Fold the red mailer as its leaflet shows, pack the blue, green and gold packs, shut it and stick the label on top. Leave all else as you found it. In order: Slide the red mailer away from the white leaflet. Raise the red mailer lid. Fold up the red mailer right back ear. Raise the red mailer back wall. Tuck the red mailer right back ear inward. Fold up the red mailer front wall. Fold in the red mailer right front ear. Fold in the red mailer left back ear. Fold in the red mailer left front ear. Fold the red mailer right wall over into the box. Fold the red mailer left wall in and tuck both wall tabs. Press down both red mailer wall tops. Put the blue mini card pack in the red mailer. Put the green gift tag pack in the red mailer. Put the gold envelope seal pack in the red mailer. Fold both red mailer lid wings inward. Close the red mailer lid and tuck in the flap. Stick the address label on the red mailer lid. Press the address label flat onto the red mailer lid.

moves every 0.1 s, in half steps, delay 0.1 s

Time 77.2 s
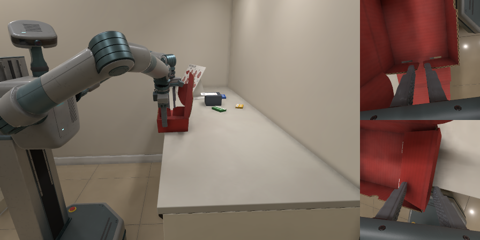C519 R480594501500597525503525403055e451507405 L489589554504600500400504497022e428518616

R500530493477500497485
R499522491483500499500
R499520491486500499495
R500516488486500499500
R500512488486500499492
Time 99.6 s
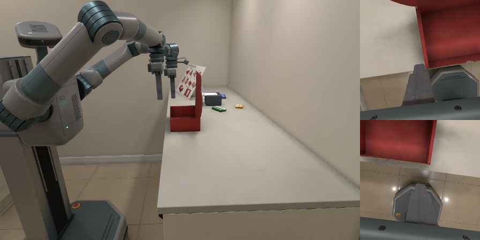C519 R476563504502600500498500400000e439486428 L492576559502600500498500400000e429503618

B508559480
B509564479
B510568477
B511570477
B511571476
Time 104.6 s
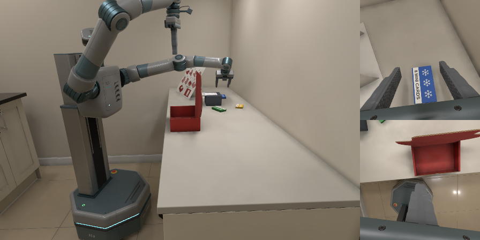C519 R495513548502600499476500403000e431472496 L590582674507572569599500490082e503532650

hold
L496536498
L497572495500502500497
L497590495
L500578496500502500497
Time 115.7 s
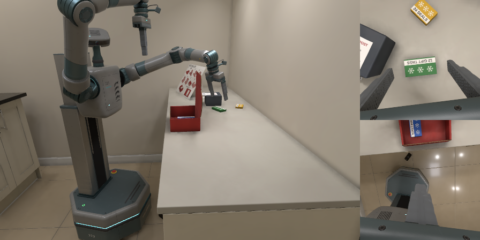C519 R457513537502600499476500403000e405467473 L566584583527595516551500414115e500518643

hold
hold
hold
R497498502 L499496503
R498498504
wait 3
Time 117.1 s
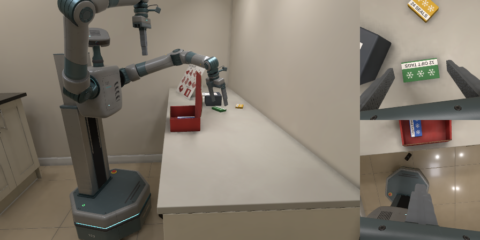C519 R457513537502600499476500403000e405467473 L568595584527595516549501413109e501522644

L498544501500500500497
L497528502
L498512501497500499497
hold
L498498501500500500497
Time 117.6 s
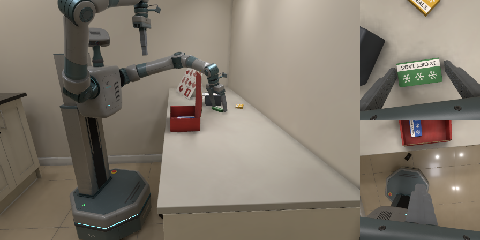C519 R457513537502600499476500403000e405467473 L568603584527595515548500413103e502527644

hold
L497498499500500500497
hold
L498498501500500500497
hold
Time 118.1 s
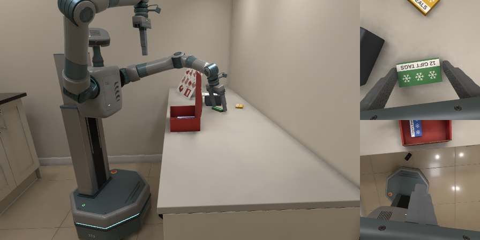C519 R457513537502600499476500403000e405467473 L568603584527595515548500412094e502527645

L498498501500500500497
hold
L498498501500500500497
hold
L497498502500500500497
hold
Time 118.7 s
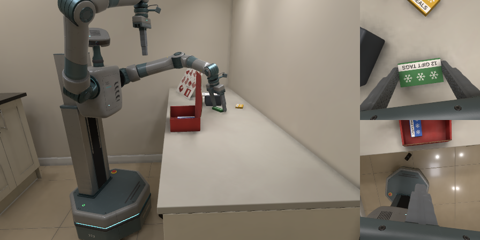C519 R457513537502600499476500403000e405467473 L568603585527595515548500412089e502527644

L497498499500500500497
L497498499500500500497
L497498499500500500497
L498498501
L498492501500500500497
L497466502
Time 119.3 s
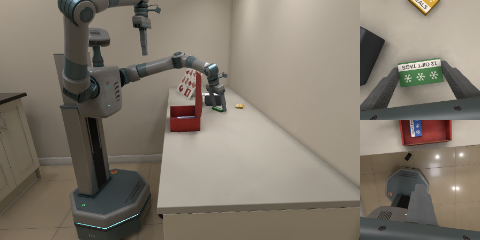C519 R457513537502600499476500403000e405467473 L568603584527595515548500412089e502527645

L488436503
L466410509499502498500
L438404517500506500500
L411414524500510500500
L394430525501514502500e470444565
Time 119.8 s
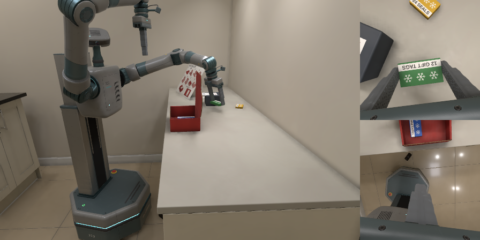C519 R457513537502600499476500403000e405467473 L563590586528595514547500412089e500520649

L383446523500514500500
L377454521501514502500
L373462514501514502500
L370466507501516502500
L370470490501516502500
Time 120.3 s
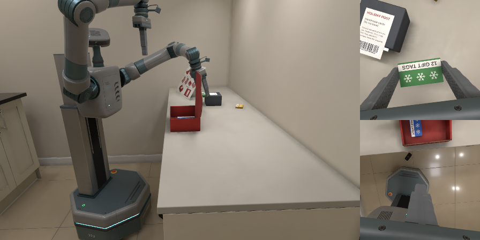C519 R457513537502600499476500403000e405467473 L539578590529595512538500408089e493509663

L373472477501516502500e480462503
R497498499 L382476453499516503500e487462471
L395478428499516503500
L417482403499516503500
L438484388501516502500
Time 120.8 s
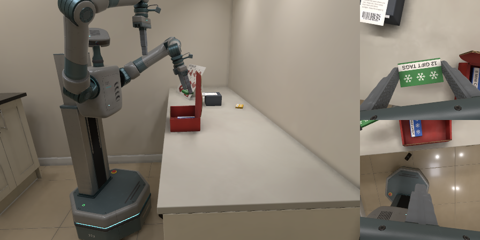C519 R456513537502600499476500403000e405467473 L514572584531595508526499404089e489500663

L459486375501516502500
L471488372501514502500
L481492369498514501500e498496377
L486494370498514501500
L490498368497514499500
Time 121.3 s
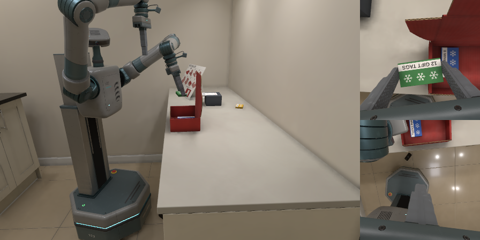C519 R457513537502600499476500403000e405467473 L504570558530595506516501401089e489497638

L492502369499514498500
L495512369499514498500
L495522374499514498500
L496542383497512499500
L497564399497508499500
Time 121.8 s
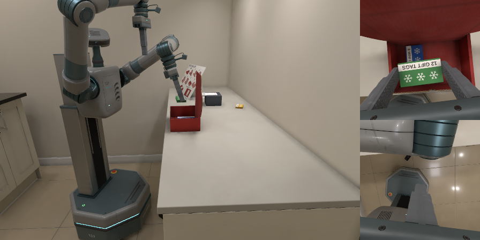C519 R456513537502600499476500403000e405467473 L503571529530595503505501400089e487500612

L499592433
L501610467499502498500
L502612492
L501600502
L499576503
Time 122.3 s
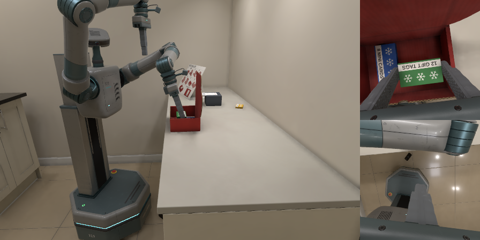C519 R456513537502600499476500403000e405467473 L503591515531595501502501400089e488512598

L497556502
L497530502
hold
L499502503
hold
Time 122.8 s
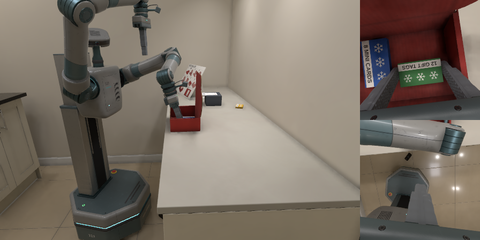C519 R456513537502600499476500403000e405467473 L503602515531595501502501400089e490518596

hold
L499500503500500500512
L499496503
L499484503
L499464503
L499428503
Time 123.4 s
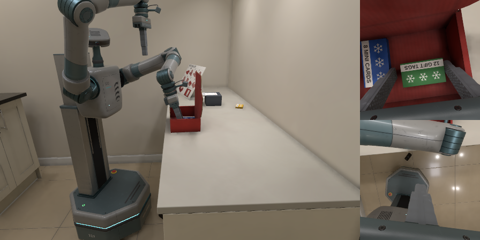C519 R457513537502600500476500403000e405467473 L503601515531595501502501400101e490518596

L499398505
L499386517e483438527
L500394535499502498500
L503424571499506498500
L505452605499508498500
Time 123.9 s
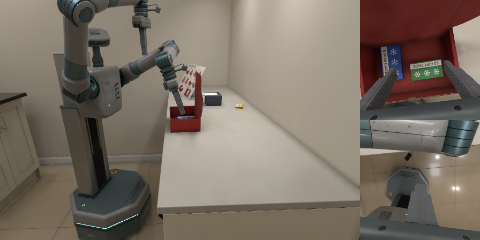C519 R456513537502600500476500403000e405467473 L503581518532595501501500400101e487508601

L508474629499508498500
L511480636501508497500
L511484636501508497500
L511484636501508497497
L514486634501508497500
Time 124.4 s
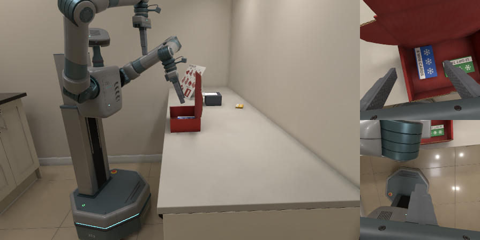C519 R457513537502600500476500403000e405467473 L505575545534594498494499400101e491501627

L519486634501508497500e497500640
L525486633501508497500e492506641
L533484630501510497500e486512642
L546484624500510496500e485524636
L561486615500510496500e482532624
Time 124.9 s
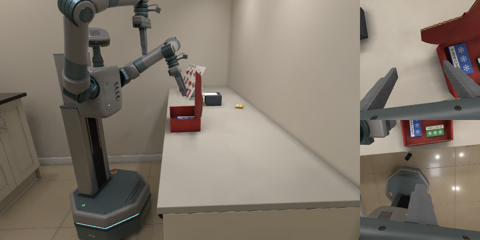C519 R456513537502600500476500403000e405467473 L511572573536593494487499401098e490501658

L585488596500510496500e488538599
L604488575500510496497e493538570
L620490551501510495500
L628492532501510495500
L632492520501508495500
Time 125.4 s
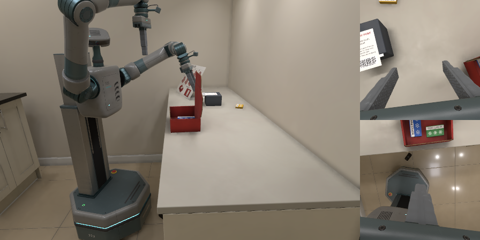C519 R457513537502600499476500403000e405467473 L531570591538592491479499402095e488509679

L635494514500508496500
L635494509499508494500e521524473
L633496507499510494497
L634498505499510494500
L634502505500510493500
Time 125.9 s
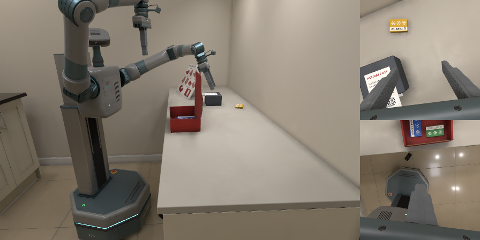C519 R457513537502600499476500403000e405467473 L561569594539591488473499404092e492515677

L636506504500508493500
L633510503499508491500
L632518501498508492500
L626530503498508492497
L614552503499506494500
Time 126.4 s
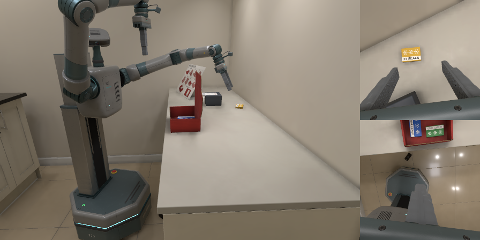C519 R457513537502600499476500403000e405467473 L590572596541590485466499406092e498522664

L594570504
L559556501
L528530499
L505504497501500497500
hold
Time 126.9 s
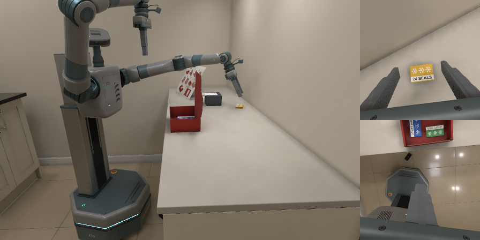C519 R457513537502600499476500403000e405467473 L606583597542589484464500407089e503532650

hold
hold
hold
hold
L497498499
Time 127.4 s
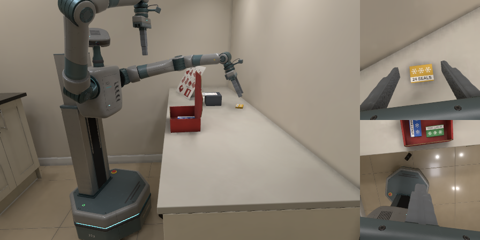C519 R457513537502600499476500403000e405467473 L606583597542589484464500407089e503532649

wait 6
L496496498
hold
hold
L496498500
hold
L498518501
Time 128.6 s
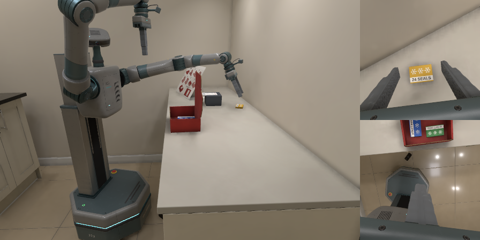C519 R457513537502600499476500403000e405467473 L606583596542589484464500407089e503532649

L502556499500502500500
L503582498500504500500
L503586498
L500568500499502498497
L497552499
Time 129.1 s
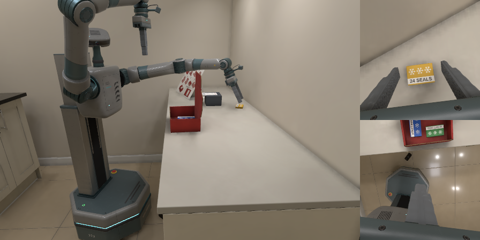C519 R457513537502600499476500403000e405467473 L606593596542589483463500407089e504538650

L496536500499500498497
L497518499500500500500
L497506499500500500497
hold
L496498500500500500497
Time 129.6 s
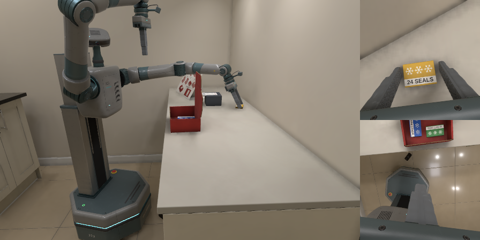C519 R457513537502600499476500403000e405467473 L607602596542589483462500407080e505542651

hold
L498496501500500500497
hold
L497496499500500500497
hold
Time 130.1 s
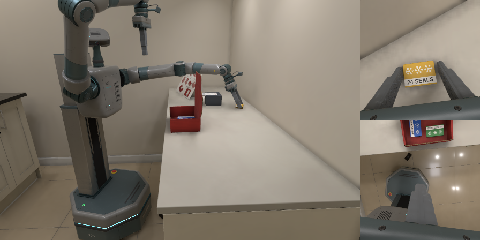C519 R457513537502600499476500403000e405467473 L607602596542589483462500407074e505542651

L496498500500500500497
hold
L497498499500500500497
hold
L497498499500500500497
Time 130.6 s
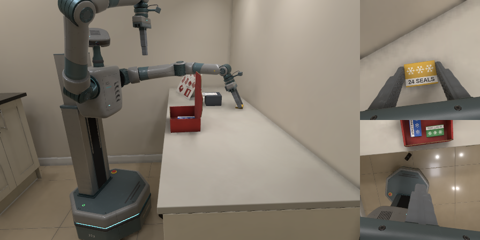C519 R457513537502600499476500403000e405467473 L607602596542589483462500407066e505542651

hold
L498498501500500500497
L498498501500500500497
L498498501500500500497
L496498500500500500497
hold
L496498500500500500497
hold
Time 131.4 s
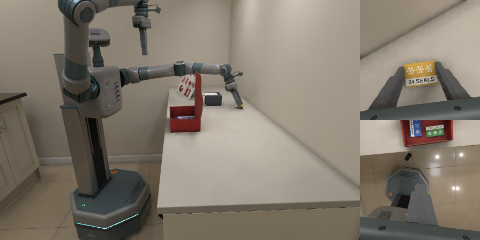C519 R457513537502600499476500403000e405467473 L607602596542589483462500407065e505542651

L496480500
L493448500
L476414498e490450511
L447398495500498500500
L416400493500494500500
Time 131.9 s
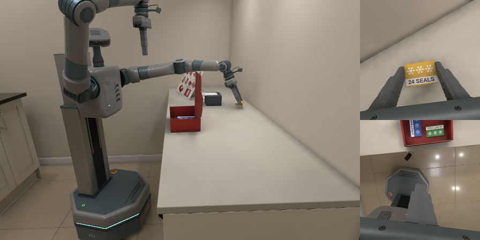C519 R457513537502600499476500403000e405467473 L606596596542589483462500407065e504539652

L393416490500492500500
L380432491500490500500
L372448489500490500500
L367458490501490502500
L363466490501490502500e471456548
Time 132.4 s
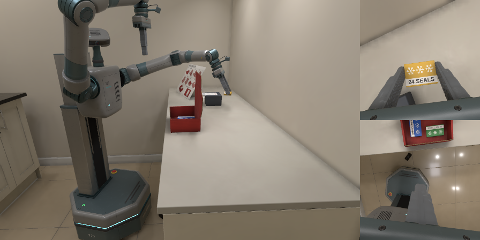C519 R457513537502600499476500403000e405467473 L582578594544589486468500405065e498524667

L363468490499490503500e471456541
L361472491499490503500
L360476490499490503500
L362480488501490502500
L361480484501490502500
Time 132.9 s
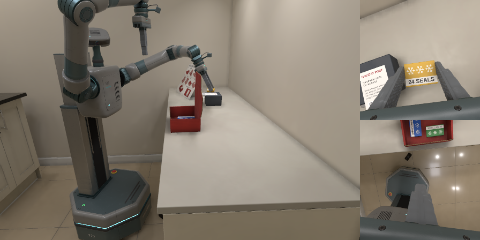C519 R456513537502600499476500403000e405467473 L552572592545589489476500403065e491515678

L361480480501490502500e482458494
L365482470499490503500e485454479
L367484459499488503500
L380486438500488504500
L398488414501488502500
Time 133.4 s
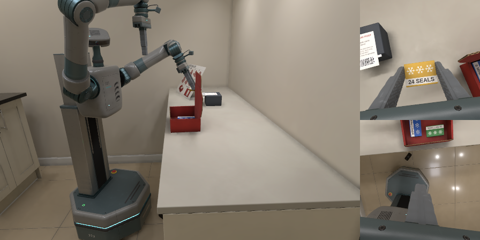C519 R456513537502600499476500403000e405467473 L526568587546589492483500402065e487506677

L423490393501488502500e511456372
L447494375501490502500e508462357
L468496367501490502500
L483500365500490500500
L492504364500490500500
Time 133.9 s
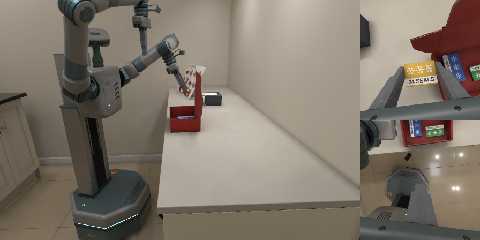C519 R457513537502600499476500403000e405467473 L510566562545589497492501400065e488496651

L499508365497490499500
L504514364497492499500
L507520367497492499500
L509536373499494498500
L511554383499494498500e486544377
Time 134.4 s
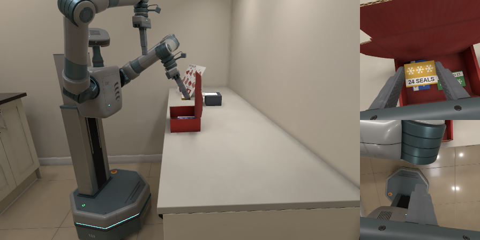C519 R456513537502600499476500403000e405467473 L511570532545589500500501400065e488498619

L515580409
L519602444
L522614475
L525612494
L520596502
